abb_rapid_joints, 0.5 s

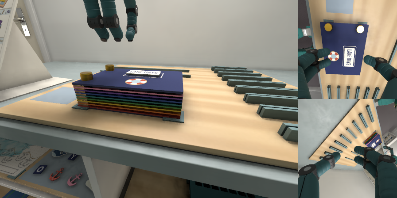R joints 128 94 -86 73 -39 98 56, 517 -361 1016, -6 59 -80, -73 52 44, 27, tips 0 -23 145, 12 22 146, -12 21 146. L joints 150 69 -105 123 -65 74 77, 412 126 906, 0 0 -100, 100 0 0, 63, tips 0 40 137, 12 -40 138, -12 -40 138. Torso joints 343. Base. Head 13 25. Camera 180 21 896, 88 21 -42, 23 -97 0
T_ROB_R: MoveAbsJ [128.3,94.3,-86.4,72.8,-39.4,98.1,55.8], vmax, fine, tool0;
T_ROB_R: g_MoveTo 27.2;
T_ROB_R: Set_thumb [0.0,-22.8,145.3];
T_ROB_R: Set_index [11.5,21.6,146.4];
T_ROB_R: Set_middle [-11.5,21.4,146.2];
T_ROB_L: MoveAbsJ [150.0,69.2,-104.7,123.5,-65.1,73.5,76.9], vmax, fine, tool0;
T_ROB_L: g_MoveTo 63.0;
T_ROB_L: Set_thumb [0.0,40.2,136.7];
T_ROB_L: Set_index [11.5,-39.9,138.5];
T_ROB_L: Set_middle [-11.5,-39.9,138.5];
Set_torso [342.9];
Set_base [0.0,0.0,0.0];
Set_head [13.3,24.9];

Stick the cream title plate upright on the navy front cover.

T_ROB_R: MoveAbsJ [128.3,94.3,-86.4,72.8,-39.4,98.2,55.8], vmax, fine, tool0;
T_ROB_R: g_MoveTo 26.8;
T_ROB_R: Set_thumb [0.0,-22.9,145.0];
T_ROB_R: Set_index [11.5,21.7,146.3];
T_ROB_R: Set_middle [-11.5,21.5,146.2];
T_ROB_L: MoveAbsJ [151.7,83.2,-93.9,122.6,-58.5,90.2,68.9], vmax, fine, tool0;
T_ROB_L: g_MoveTo 60.5;
T_ROB_L: Set_thumb [0.0,39.0,137.8];
T_ROB_L: Set_index [11.5,-38.3,138.5];
T_ROB_L: Set_middle [-11.5,-38.3,138.4];
